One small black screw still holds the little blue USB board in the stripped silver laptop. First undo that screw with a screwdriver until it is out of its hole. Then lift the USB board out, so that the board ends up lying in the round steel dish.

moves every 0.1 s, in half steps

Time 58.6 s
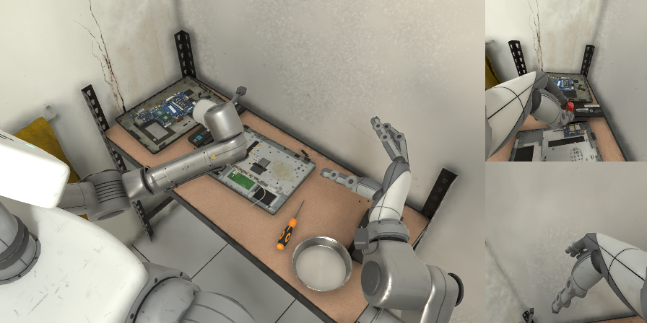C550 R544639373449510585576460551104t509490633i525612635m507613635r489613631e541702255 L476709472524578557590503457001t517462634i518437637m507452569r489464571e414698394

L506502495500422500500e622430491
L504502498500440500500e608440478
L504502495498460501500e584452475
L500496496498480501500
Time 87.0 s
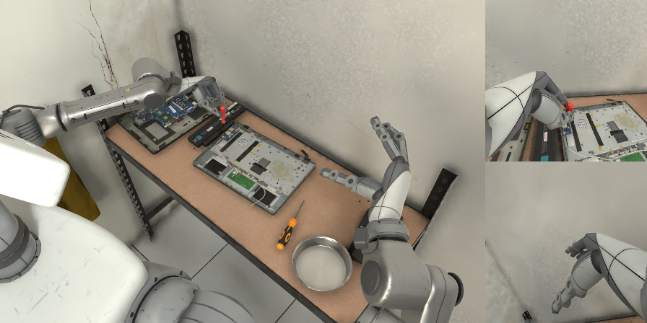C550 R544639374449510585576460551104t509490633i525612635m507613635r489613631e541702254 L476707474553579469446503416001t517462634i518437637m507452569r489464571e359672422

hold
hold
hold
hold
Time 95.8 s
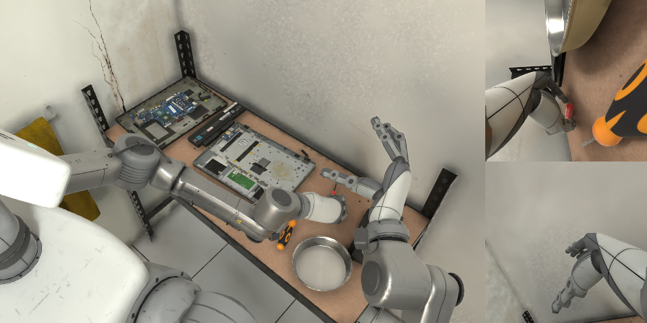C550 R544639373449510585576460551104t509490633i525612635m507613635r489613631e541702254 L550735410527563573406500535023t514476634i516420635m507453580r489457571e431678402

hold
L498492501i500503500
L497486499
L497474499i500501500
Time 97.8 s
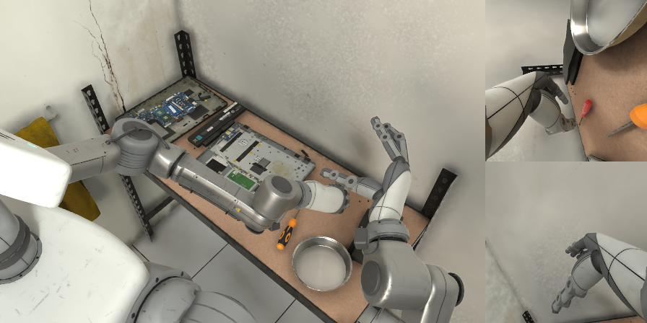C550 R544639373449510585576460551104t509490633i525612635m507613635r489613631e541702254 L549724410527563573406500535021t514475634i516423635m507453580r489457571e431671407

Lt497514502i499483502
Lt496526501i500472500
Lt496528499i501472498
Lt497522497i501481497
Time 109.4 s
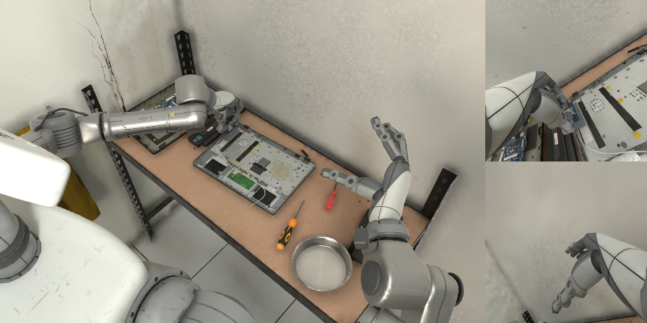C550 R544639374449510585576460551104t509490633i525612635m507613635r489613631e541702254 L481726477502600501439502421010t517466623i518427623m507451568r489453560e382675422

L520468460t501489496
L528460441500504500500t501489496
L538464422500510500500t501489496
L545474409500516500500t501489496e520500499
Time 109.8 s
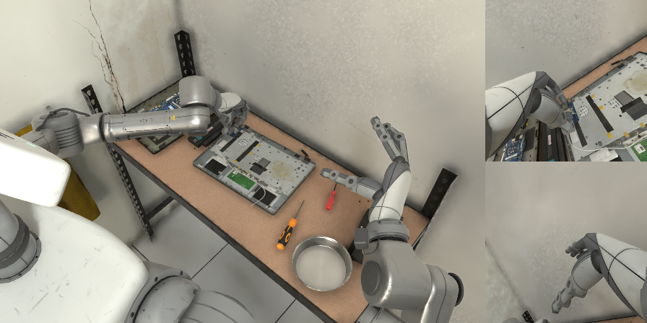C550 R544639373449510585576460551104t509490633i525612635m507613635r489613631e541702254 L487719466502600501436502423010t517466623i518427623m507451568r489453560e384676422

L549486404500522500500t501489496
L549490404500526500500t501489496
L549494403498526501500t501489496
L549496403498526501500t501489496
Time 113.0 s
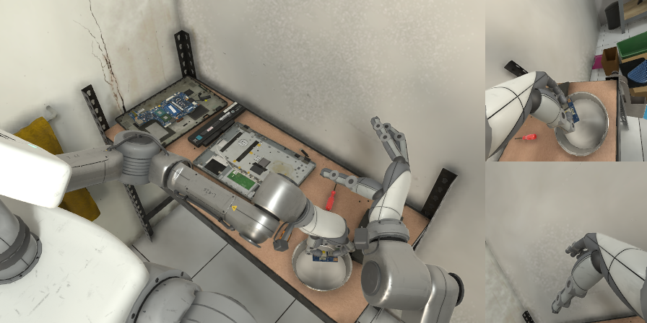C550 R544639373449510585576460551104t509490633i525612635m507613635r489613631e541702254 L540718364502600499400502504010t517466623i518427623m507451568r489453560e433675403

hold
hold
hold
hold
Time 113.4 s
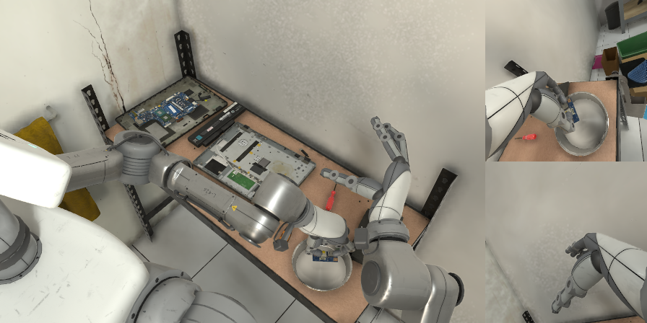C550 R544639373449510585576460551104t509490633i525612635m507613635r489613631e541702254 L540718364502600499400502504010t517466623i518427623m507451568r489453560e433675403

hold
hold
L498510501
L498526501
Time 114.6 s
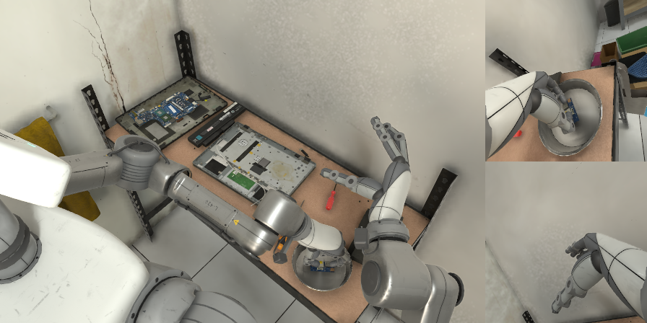C550 R544639373449510585576460551104t509490633i525612635m507613635r489613631e541702254 L540733365502600499400502504010t517466623i518427623m507451568r489453560e432678402

hold
hold
hold
hold
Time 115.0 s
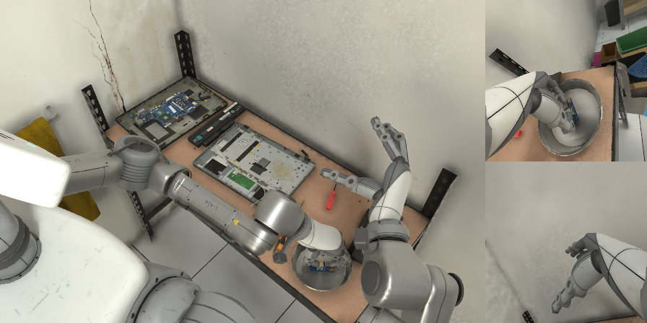C550 R544639373449510585576460551104t509490633i525612635m507613635r489613631e541702254 L540733365502600499400502504010t517466623i518427623m507451568r489453560e432678401

hold
Lt501492497i501507497
Lt500498499i500502499
Lt500501500i500499500
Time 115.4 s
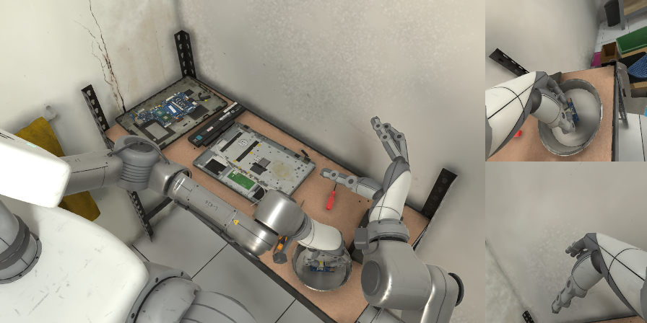C550 R544639373449510585576460551104t509490633i525612635m507613635r489613631e541702254 L540733365502600499400502504010t517466623i518427623m507451568r489453560e432678401

hold
Lt500502500i500498500
hold
Lt499505499i499496500m500501504r500501504
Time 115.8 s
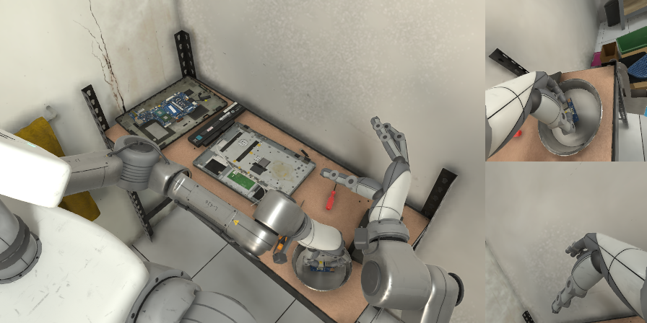C550 R544639373449510585576460551104t509490633i525612635m507613635r489613631e541702254 L540733365502600499400502504012t517467623i518426623m507451568r489453560e432678401

Lt499509499i499493500m500502508r500503507
Lt499510499i499492501m500501509r500503507
Li499495501m500500507r500501506
Li500499500m500500505r500500504
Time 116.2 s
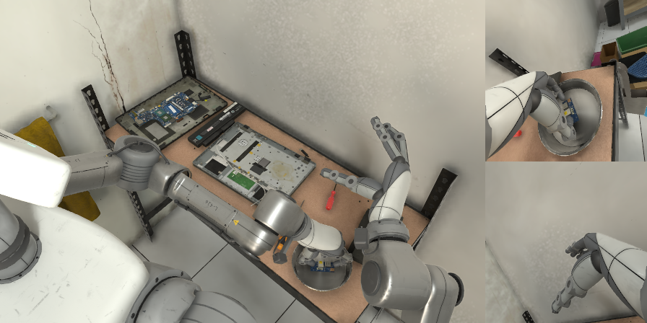C550 R544639373449510585576460551104t509490633i525612635m507613635r489613631e541702254 L540733365502600499400502504025t515477622i517418624m507453577r489457568e432678401

Li500502499r500500503
Lm500500502
Li500502500
hold
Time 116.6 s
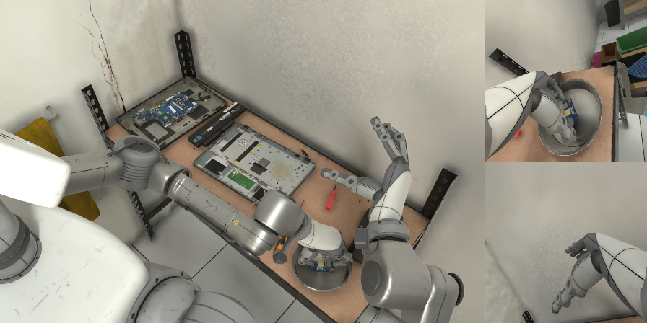C550 R544639373449510585576460551104t509490633i525612635m507613635r489613631e541702254 L540733365502600499400502504025t515478622i517420623m507453580r489457571e432678401

hold
L499494498i500501500
L497480499
L497460499
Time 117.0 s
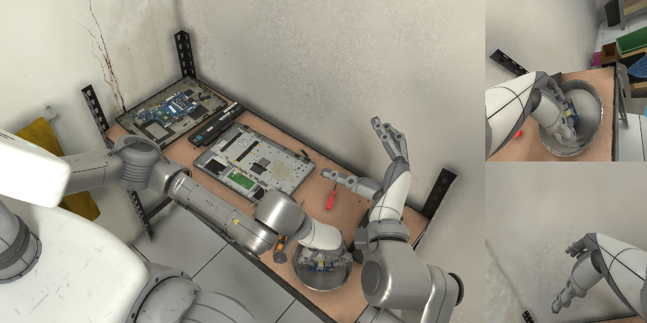C550 R544639373449510585576460551104t509490633i525612635m507613635r489613631e541702254 L540732365502600499400502504025t515478622i517421623m507453580r489457571e432677402

L496434500500500496500
L492418497502500490500
L486424498503500480500e479492524
L480438497505500470500e460516519
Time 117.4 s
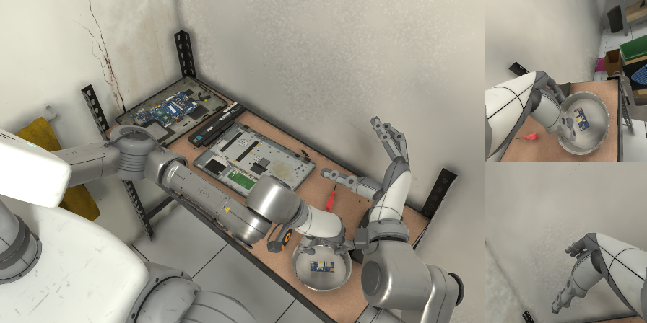C550 R544639373449510585576460551104t509490633i525612635m507613635r489613631e541702254 L539717365510600501401510504025t515478622i517421623m507453580r489457571e430674406

L478450496506500463500e448536509
L475456495506500463500e445548499
L476460492506500463500e446554492
L478462496506500463500
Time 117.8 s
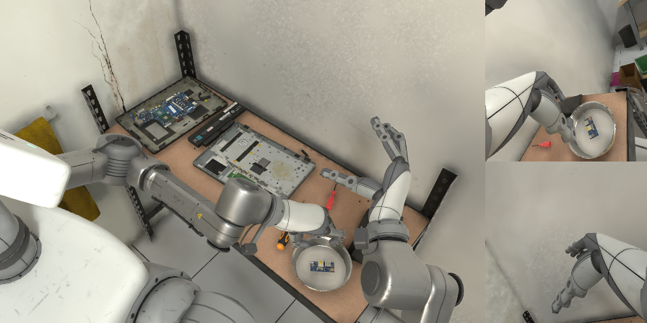C550 R544639373449510585576460551104t509490633i525612635m507613635r489613631e541702254 L535706364535593505407535504025t515478622i517421623m507453580r489457571e418683407

L478464496507500465500
L479468495506500468500
L484476495505500475500
L490486498502500483500
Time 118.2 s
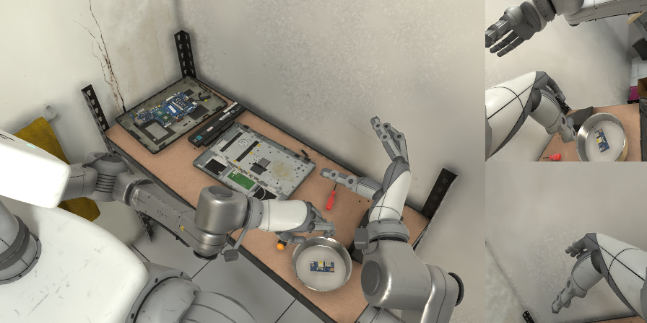C550 R544639373449510585576460551104t509490633i525612635m507613635r489613631e541702254 L532699364555583509417555506025t515478622i517421623m507453580r489457571e409693403

L495492498
hold
hold
hold
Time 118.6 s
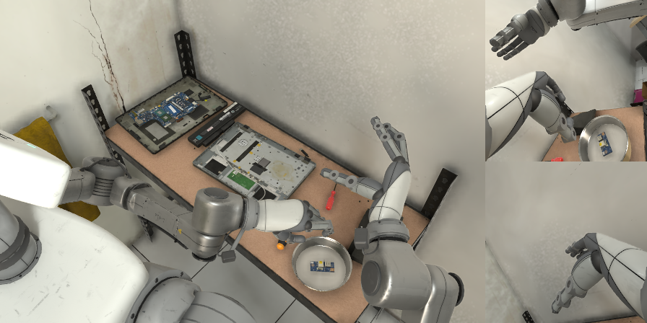C550 R544639374449510585576460551104t509490633i525612635m507613635r489613631e541702254 L532698364558581509419558506025t515478622i517421623m507453580r489457571e408695402

hold
hold
hold
hold
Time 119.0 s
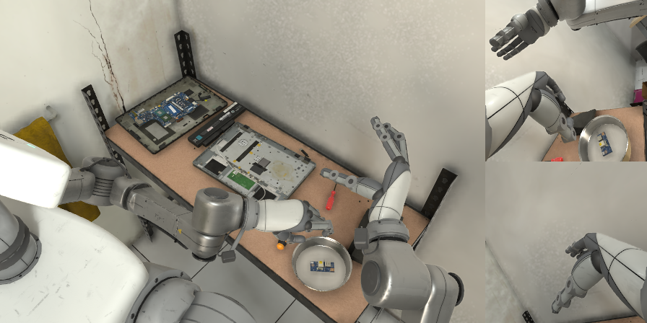C550 R544639373449510585576460551104t509490633i525612635m507613635r489613631e541702254 L532698364558581509419558506025t515478622i517421623m507453580r489457571e408695402

hold
hold
hold
hold
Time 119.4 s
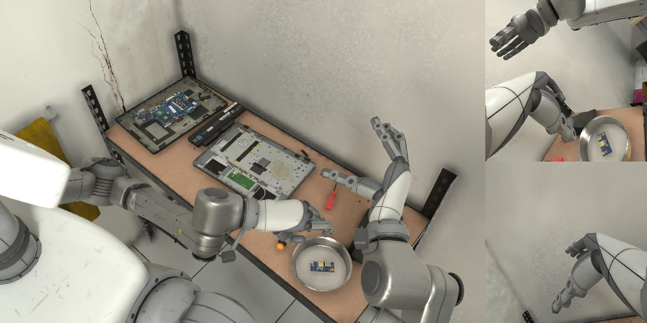C550 R544639373449510585576460551104t509490633i525612635m507613635r489613631e541702254 L532698364558581509419558506025t515478622i517421623m507453580r489457571e408695402

hold
hold
hold
hold
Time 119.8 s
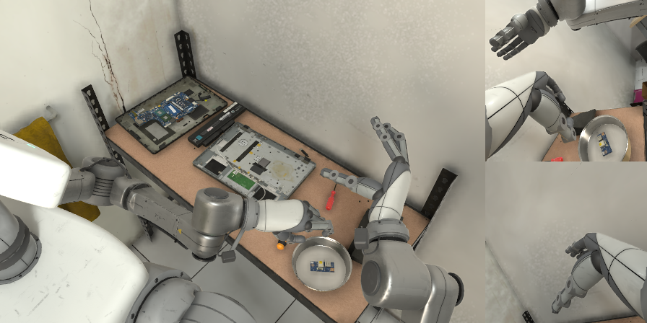C550 R544639373449510585576460551104t509490633i525612635m507613635r489613631e541702254 L532698364558581509419558506025t515478622i517421623m507453580r489457571e408695402

hold
hold
hold
hold
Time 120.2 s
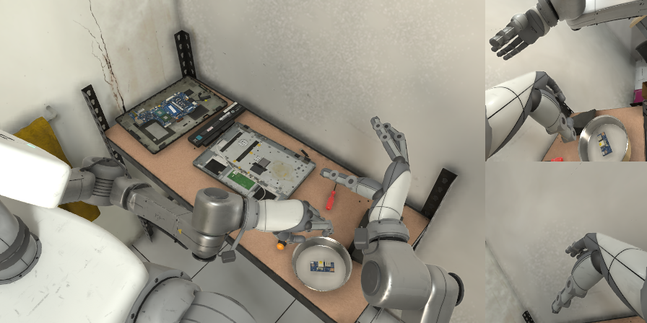C550 R544639373449510585576460551104t509490633i525612635m507613635r489613631e541702254 L532698364558581509419558506025t515478622i517421623m507453580r489457571e408695402

hold
hold
hold
hold
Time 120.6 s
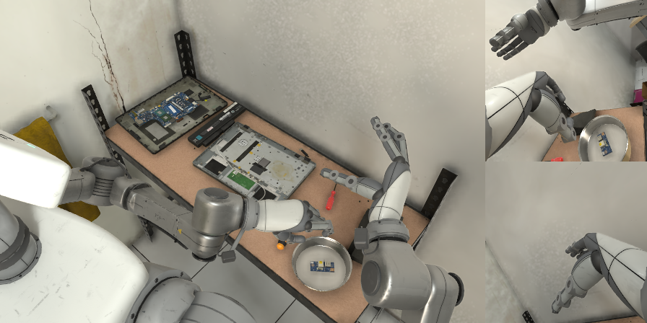C550 R544639373449510585576460551104t509490633i525612635m507613635r489613631e541702254 L532698364558581509419558506025t515478622i517421623m507453580r489457571e408695402

done
